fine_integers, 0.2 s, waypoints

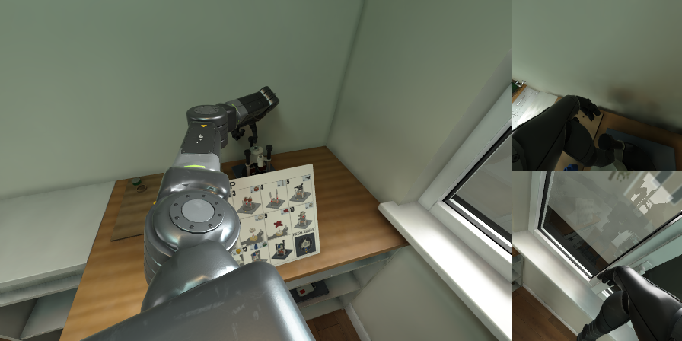R 443 -211 1308, 0 0 -100, 100 0 0, 96, tips 15 -12 123, 21 106 124, 4 106 125, -13 107 122, -28 104 102. L 308 793 1007, 1 -1 -100, 64 -77 1, 67, tips 18 -2 125, 24 -84 126, 6 -85 125, -10 -40 66, -21 -39 60. Base. Head 65 41. Camera 29 79 1484, 32 69 -65, 91 -42 0
44323,-21086,130761,-22209,-22212,37,9600,1495,-1204,12306,2111,10564,12424,395,10632,12533,-1254,10667,12163,-2814,10435,10223,30791,79312,100725,29490,10605,95,6720,1795,-229,12452,2364,-8444,12578,579,-8455,12545,-1001,-4023,6584,-2145,-3888,5978,0,0,0,11362,7115

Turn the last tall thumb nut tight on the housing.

44237,-21109,130800,-22222,-22219,24,9600,1492,-1200,12307,2112,10562,12425,393,10631,12533,-1256,10666,12164,-2815,10434,10224,29141,80632,100780,29490,10647,43,5892,1395,-1129,12452,2361,-8464,12578,575,-8474,12548,-1004,-4031,6592,-2123,-3879,5984,-15,3,6,11356,7116
